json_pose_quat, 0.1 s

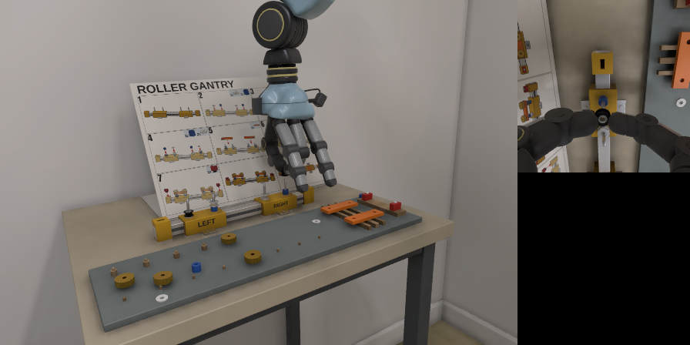R 700 -474 78, 0 0 -100, -59 81 1, 10, tips 0 -18 158, 30 111 168, 0 15 160, -30 111 167. Camera 618 261 272, 18 -95 -26, -98 -17 -5
{"arm": {"position": [0.700, -0.474, 0.078], "rotation": [0.001, 0.308, -0.951, -0.003], "gripper": 0.010, "thumb": [0.000, -0.018, 0.158], "index": [0.030, 0.111, 0.168], "middle": [0.000, 0.015, 0.160], "ring": [-0.030, 0.111, 0.167]}}

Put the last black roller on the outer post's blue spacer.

{"arm": {"position": [0.700, -0.474, 0.072], "gripper": 0.006, "thumb": [0.000, -0.017, 0.157], "middle": [0.000, 0.012, 0.159]}}
